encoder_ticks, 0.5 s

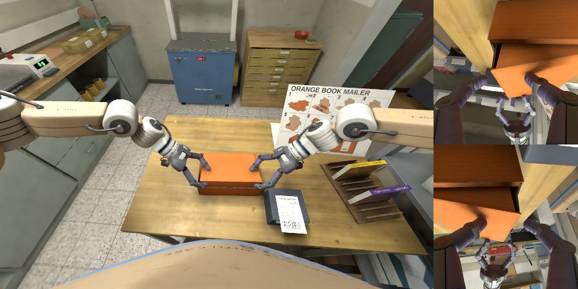R joints 86 47 -108 107 -39 21 -29, 328 -136 987, -16 66 -73, -99 -7 15, 51, tips 0 -35 146, 0 33 147. L joints 85 30 -107 101 -37 17 -21, 332 39 987, -19 -65 -74, 98 -11 -15, 51, tips 0 35 146, 0 -33 147. Torso joints 604. Base. Head 0 52. Camera 93 -1 1467, 62 0 -79, 0 -100 0
3022,2586,819,3261,1601,2288,1717,51,0,-35,146,0,33,147,3013,2392,833,3198,1629,2237,1815,51,0,35,146,0,-33,147,604,0,0,2048,2049,2636

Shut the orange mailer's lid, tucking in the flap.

3019,2553,793,3279,1621,2128,1742,55,0,-37,146,0,35,147,3023,2348,789,3201,1646,2098,1844,55,0,37,146,0,-35,147,603,0,0,2048,2049,2636
